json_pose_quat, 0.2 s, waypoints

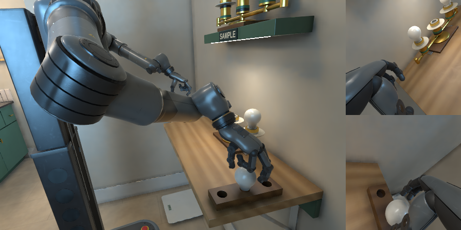R 429 -394 91, -1 1 -100, 48 -87 -1, 67, tips 16 5 123, 27 88 125, 6 89 125, -13 40 67. L 484 250 167, 0 0 -100, -90 45 0, 38, tips 17 -9 115, 27 -83 116, 6 -44 75, -13 -40 67. Base. Camera 124 -769 421, 27 91 -33, 95 -31 -9
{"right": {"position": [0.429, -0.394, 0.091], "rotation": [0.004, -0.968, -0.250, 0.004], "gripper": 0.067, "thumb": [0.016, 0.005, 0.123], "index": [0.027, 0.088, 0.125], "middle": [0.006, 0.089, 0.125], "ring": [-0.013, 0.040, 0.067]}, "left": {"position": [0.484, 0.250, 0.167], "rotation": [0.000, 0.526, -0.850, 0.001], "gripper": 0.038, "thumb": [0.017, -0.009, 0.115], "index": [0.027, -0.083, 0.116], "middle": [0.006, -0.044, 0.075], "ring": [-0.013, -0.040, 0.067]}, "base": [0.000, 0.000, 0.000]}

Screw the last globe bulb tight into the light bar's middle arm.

{"right": {"position": [0.429, -0.393, 0.078], "gripper": 0.046, "thumb": [0.016, 0.017, 0.123], "index": [0.026, 0.076, 0.125], "middle": [0.006, 0.077, 0.125]}, "left": {"middle": [0.006, -0.043, 0.074], "ring": [-0.013, -0.040, 0.066]}}
